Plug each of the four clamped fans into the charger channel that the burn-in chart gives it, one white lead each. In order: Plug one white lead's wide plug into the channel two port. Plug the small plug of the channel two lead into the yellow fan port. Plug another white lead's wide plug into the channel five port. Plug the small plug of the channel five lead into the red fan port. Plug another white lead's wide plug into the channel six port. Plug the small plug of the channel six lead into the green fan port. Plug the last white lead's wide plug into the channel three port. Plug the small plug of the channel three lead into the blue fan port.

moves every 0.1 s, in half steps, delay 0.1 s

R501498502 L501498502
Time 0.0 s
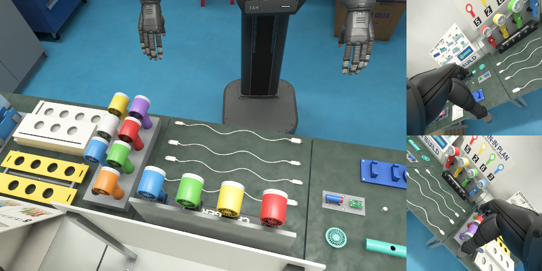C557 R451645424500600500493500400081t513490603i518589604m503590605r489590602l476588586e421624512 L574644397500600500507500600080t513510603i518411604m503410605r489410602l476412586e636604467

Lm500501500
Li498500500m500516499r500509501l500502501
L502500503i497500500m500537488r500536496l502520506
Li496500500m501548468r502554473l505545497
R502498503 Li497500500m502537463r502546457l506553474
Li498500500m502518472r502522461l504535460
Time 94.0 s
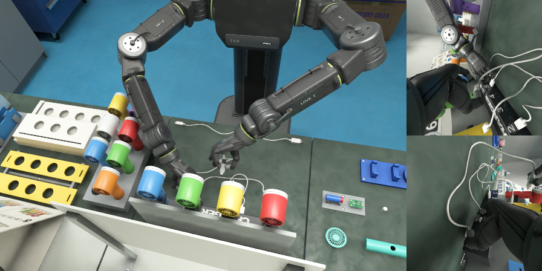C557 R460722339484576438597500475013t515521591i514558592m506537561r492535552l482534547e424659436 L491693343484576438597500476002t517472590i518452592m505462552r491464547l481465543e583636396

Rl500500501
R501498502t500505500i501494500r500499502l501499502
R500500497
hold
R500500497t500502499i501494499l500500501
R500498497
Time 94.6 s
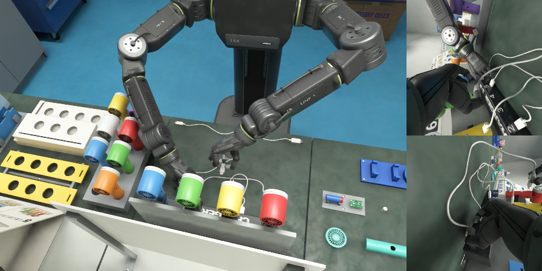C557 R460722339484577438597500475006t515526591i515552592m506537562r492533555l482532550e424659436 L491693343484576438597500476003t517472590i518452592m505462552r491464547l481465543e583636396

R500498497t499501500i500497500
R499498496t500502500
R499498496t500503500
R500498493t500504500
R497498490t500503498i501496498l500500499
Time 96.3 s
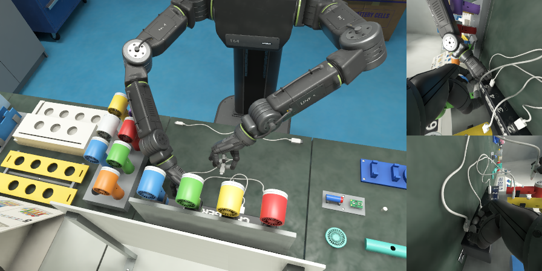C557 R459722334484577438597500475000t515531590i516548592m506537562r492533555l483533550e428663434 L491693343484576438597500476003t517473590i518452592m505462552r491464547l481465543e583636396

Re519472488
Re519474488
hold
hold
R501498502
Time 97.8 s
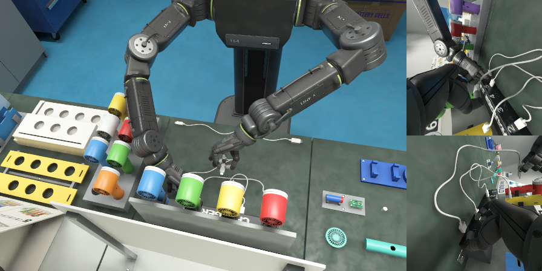C557 R458718336490588453598501480018t514518591i514561592m506537562r492533555l483533550e433655430 L491693343484576438597500476003t517473591i517452592m505462552r491464547l481465543e583636396

R499494508525494496500
hold
L501498504
hold
hold
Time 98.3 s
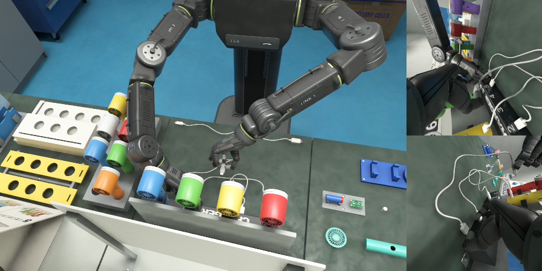C557 R458718337494594465599501484019t514518590i514561592m506537562r492533555l483533550e439660426 L491693343484576438597500476003t517473591i517452592m505462552r491464547l481465543e583636396

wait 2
R500510500t500502500i500498500
R499520498497498500500t500506499i501494498m500500499r500501499l500500499
R499528498t500502500i500498499m499500500r500501500l499500500e517542492
R500528500t500506499i501494498m500500498r500500498l500500499
R501524502t500498501i500502501m500500501r500500501l500500501
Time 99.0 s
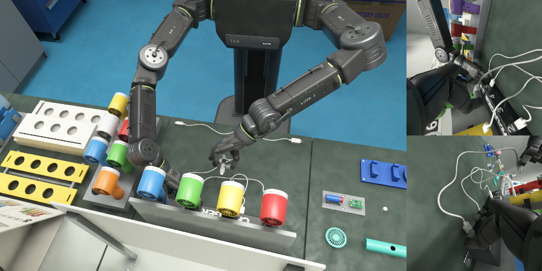C557 R458721336494593464599500485013t514521590i514557590m505537562r492534555l482533550e441662425 L491693343484576438597500476003t517473591i517452592m505462552r491464547l481465543e583636396

R500518503
hold
hold
hold
hold
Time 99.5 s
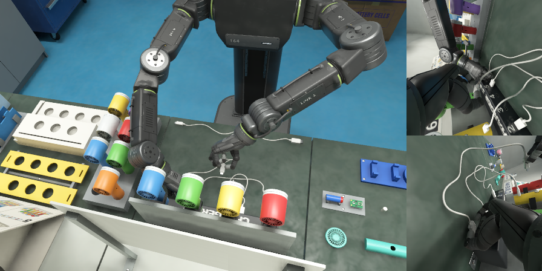C557 R458724336494593464599500485015t514520591i514559591m506537562r492534556l483533550e442666425 L491693344484576438597500476003t517473591i517452592m505462552r491464547l481465543e583636396

hold
R502502503t500505500i500495500
R501504504500500500500
Re504518499
R500504503i501495500
Ri501495500
Rt500502499
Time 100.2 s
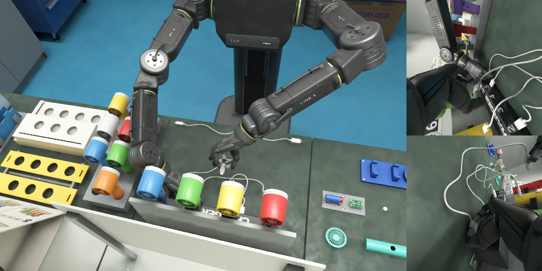C557 R458725336494593464599500485008t514524591i515554591m506537562r492534556l482533550e441668425 L491693344484576438597500476003t517473591i517452592m505462552r491464547l481465543e583636396

Rt501499499i500499499
Rt501503498i500498498m500500498r500500498l500500499
Rt501505497i501495497m500500497l500500498
Rt500506498r500500497
Rt500506498i501494498m500500497l500500498
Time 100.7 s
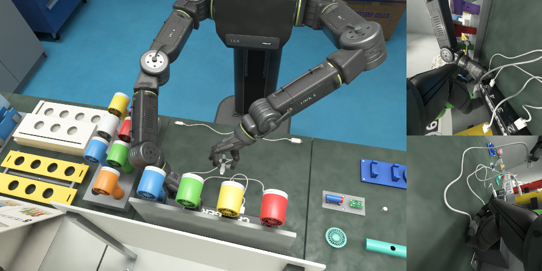C557 R458725336494593463599500485007t515525590i515551591m506537561r492534554l483533549e441668425 L491693344484576438597500476003t517473591i517452592m505462552r491464547l481465543e583636396

Ri501493498m500500497r500500498l500500498
R501498504t501512496i502488494r500500498 Lt501488494i501511493
R502498506t502520490i504481487m500500497r500500498l500500498
R502496509t503524486i505478483r500500498
R502492513t503525485i504476482m500500498r500500498l500500498
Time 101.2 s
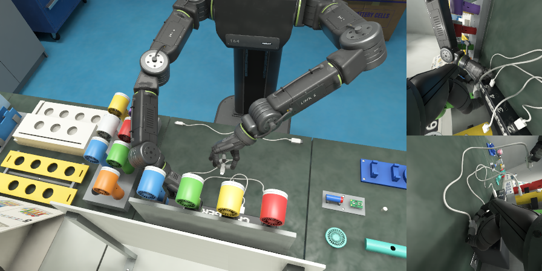C557 R458725336494593464599500485006t515526590i516551592m506537557r492534552l483533547e441668425 L491693344484576438597500476003t517473591i515452592m505462552r491464547l481465543e583636396

R505488514494504502500t503521488i505479486m500500498r500500498e463496521
R511484514479508506500t502517491i504483489m500500498r500500498l500501498e437486536
R516484515466512508500t501512494i503487492m500500498r500500498
R519482515459514509500t501513493i503486491m500501498
R520486513459514506500t501516491i504484489r499501499l500501499
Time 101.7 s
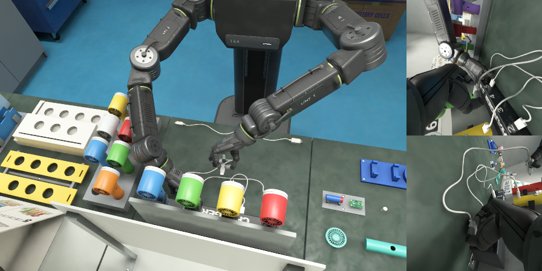C557 R459724338490589457598502481005t515526591i515551592m506537554r492534549l482534544e432666430 L491693343484576438597500476003t517473591i515452592m505462552r491464547l481465543e583636396

R515488506464512505500t501515492
R511492502472508503500t501512494i503487492
Rt500512494r500501499l500501499
hold
Lt499488494
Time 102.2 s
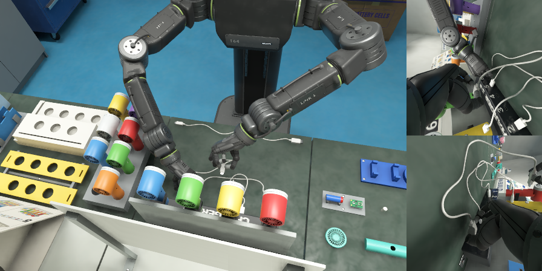C557 R461721338482577438596501473006t515526591i515551592m506538552r491535548l482535543e424662436 L491693343484576438597500476002t517473590i515452591m505462552r491464547l481465543e583636396

hold
hold
hold
hold
R499496496505502494500
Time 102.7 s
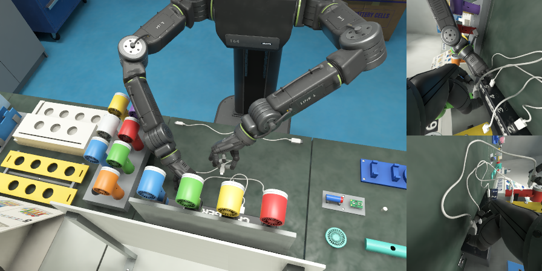C557 R461721338482576438596500473006t515526591i515551592m506538552r492535547l482535542e424662436 L491693344484576438597500476002t516472590i515452592m505462552r491464547l481465543e583636396

R496494488508504487500
R496494485508504487500
R495498486
R496498491
R496498495
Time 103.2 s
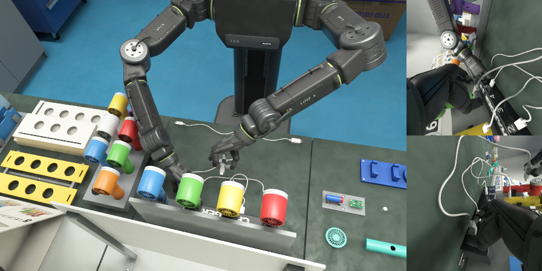C557 R460721336486580441596496471006t515526591i515551592m506538552r492535547l482535542e426665435 L491693343484576438597500476003t516472590i515452592m505462552r491464547l481465543e583636396

R496496498t501513494i503486491r500501500
R494498499t501516492i503483488
R492498499t501518490i504481486
R490498500501502502500t502521488i505480484
R493500498502502503500t502523486i504478482
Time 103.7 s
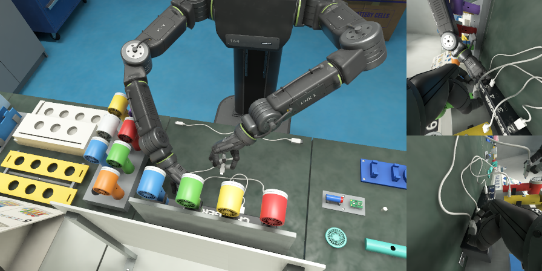C557 R460721335486580441596495471006t515526590i516551592m506538552r492536547l482535542e426666435 L491693344484576438597500476003t516473591i515451592m505462552r491464547l481465543e583636396

R495500496502502506500t503525484i505476480
R496500491502500509500
R495500486501500512500
R495500484
R492502483500502507500
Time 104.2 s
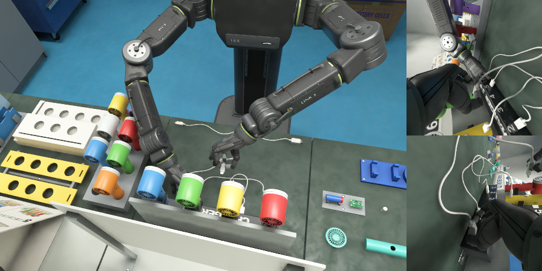C557 R459721335483580442596500472006t515526591i516551592m506538552r492536547l482535542e427665434 L491693344484576437597500476003t516473591i515451592m505462552r491464547l481465543e583636396

R492502483
R492504483
hold
hold
Rt502525483i505477482
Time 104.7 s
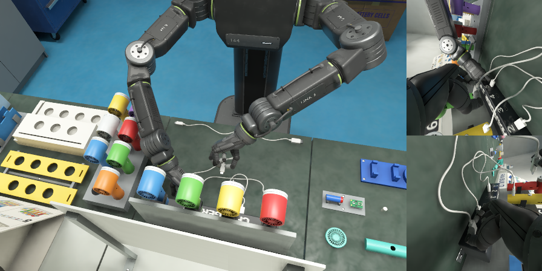C557 R459721333481580443596503471006t516526591i516551591m506538552r492536547l482535542e430665432 L491693344484576437597500476003t516473591i515451592m505462552r491464547l481465543e583636396

hold
hold
R494500495t501514493i502487493
R496500498t500500501i500499500
R498500501t500499500i500501500e500492497
R500500507500500500500t499498500i500501500
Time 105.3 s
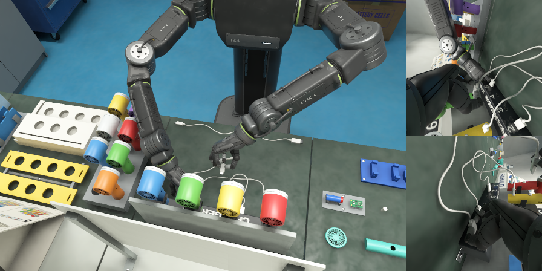C557 R459721332481580443596503471007t517525591i515551592m506538552r492536547l482535542e430665432 L491693344484576438597500476003t516473591i515451592m505462552r491464547l481465543e583636396

R504500522497498500500t499497500i500502500
R508498537493494500500t500497500i500503500
R510500543490492500500t500496500i500504500
R509500538492492499500t500498500i500504500
R508502527493494498500t499499500m500499504r500499504l500499503
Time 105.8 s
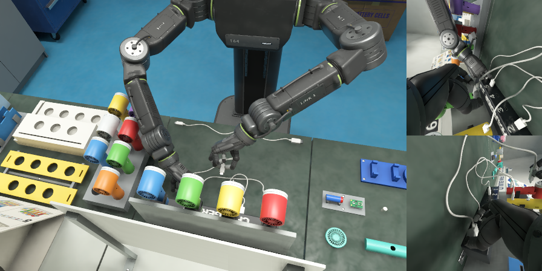C557 R460721337482577439596502474013t516521591i515555592m506538552r492536547l482535542e426662435 L491693344484576437597500476003t516473591i515451592m505462552r491464547l481465543e583636396

Rt499501500i499501500m500499505r500499503l501497503
Rr500498506l500499504
Rt499501500m500500505r500500503l501498503
Rm500500505r500500503
Rr500500502l501499502
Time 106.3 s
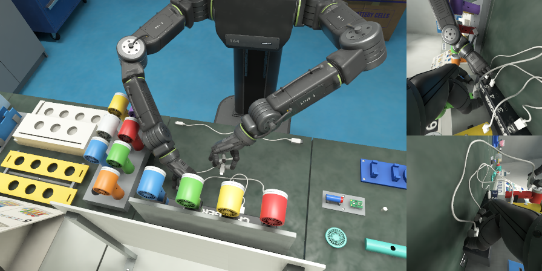C557 R460722339484576437597500475013t515521591i514557592m506537559r492534552l482533547e423663438 L491693343484576438597500476003t516473591i515451592m505462552r491464547l481465543e583636396

R501498502t500505500i500495500m500500503r500499503l500500503
R500498497
R500500497 Lt499488494
R500498497i501495500
R499498498t500501500i501495500
